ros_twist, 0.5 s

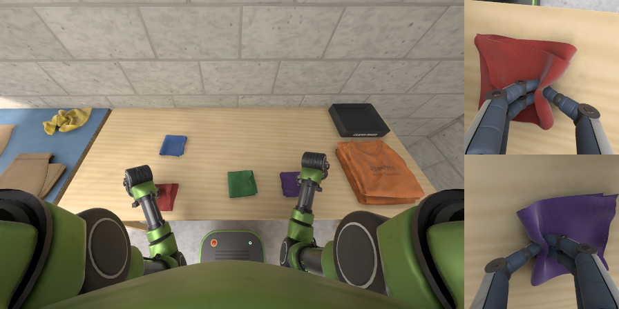R 398 -367 15, 0 10 -99, -1 99 10, 2, tips 0 -9 141, 12 10 143, -12 10 143. L 333 389 15, 0 -11 -99, -3 99 -11, 4, tips 0 11 142, 12 -11 144, -12 -10 144. Base. Head 0 58. Camera 100 0 772, 53 0 -85, 0 -100 0

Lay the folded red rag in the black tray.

right_twist: {linear: {x: 0.000, y: 0.006, z: 0.001}, angular: {x: 0.02, y: 0.00, z: 0.00}}
right_gripper: {position: 0.002}
right_thumb: {thumb_x: 0.000, thumb_y: 0.008, thumb_z: -0.002}
right_index: {index_x: 0.000, index_y: -0.008, index_z: -0.002}
right_middle: {middle_x: 0.000, middle_y: -0.007, middle_z: -0.001}
left_twist: {linear: {x: 0.000, y: -0.008, z: 0.000}, angular: {x: -0.02, y: 0.00, z: 0.00}}
left_gripper: {position: 0.000}
left_thumb: {thumb_x: 0.000, thumb_y: -0.023, thumb_z: -0.007}
left_index: {index_x: 0.000, index_y: 0.020, index_z: -0.006}
left_middle: {middle_x: 0.000, middle_y: 0.021, middle_z: -0.005}
cmd_vel: {linear: {x: 0.000, y: 0.000}, angular: {z: 0.000}}
head: {pan: 0.00, tilt: 0.00}
